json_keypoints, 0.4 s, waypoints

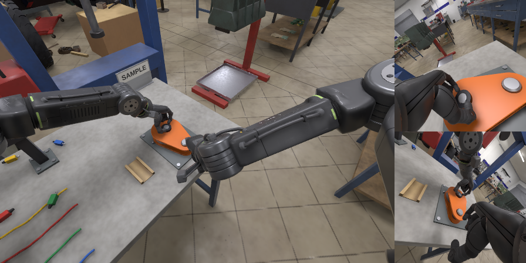R 425 9 947, 9 3 -100, 92 37 9, 30, tips 13 10 91, 13 69 91, 5 36 63, -9 34 55, -18 33 50. L 585 112 909, -15 -17 -97, -89 45 6, 18, tips 22 -17 92, 14 -58 91, 6 -37 53, -9 -36 47, -19 -36 43. Base. Head 0 49. Camera 131 0 1403, 66 0 -75, 0 -100 0
{"right": {"points": [413.9, 5.4, 1066.8, 401.6, -0.8, 945.0, 447.7, 17.9, 949.7], "thumb": [12.8, 10.1, 90.6], "index": [12.8, 69.1, 91.1], "middle": [5.1, 36.4, 62.6], "ring": [-8.7, 34.1, 55.3], "little": [-18.2, 33.0, 50.3]}, "left": {"points": [602.9, 132.2, 1025.9, 568.0, 120.8, 910.1, 602.0, 103.6, 907.8], "thumb": [22.0, -16.9, 91.9], "index": [14.2, -57.8, 90.9], "middle": [5.7, -37.5, 53.1], "ring": [-8.9, -36.5, 47.1], "little": [-18.6, -35.5, 42.8]}, "base": [0.0, 0.0, 0.000], "head": [0.000, 0.849]}

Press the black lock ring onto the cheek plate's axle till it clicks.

{"right": {"points": [414.4, 5.7, 1066.6, 401.9, -0.6, 944.8, 448.1, 18.1, 949.4], "thumb": [13.3, 10.6, 90.4], "index": [12.5, 69.0, 91.0], "middle": [5.1, 36.4, 62.7], "ring": [-8.8, 34.1, 55.4], "little": [-18.0, 33.0, 50.4]}, "left": {"points": [603.5, 132.5, 1014.2, 574.5, 118.6, 898.0, 594.9, 108.2, 896.4], "thumb": [19.9, -40.9, 81.0], "index": [18.1, -38.8, 82.3], "middle": [5.7, -37.6, 53.6], "ring": [-8.6, -36.2, 47.4], "little": [-18.2, -35.0, 43.1]}}
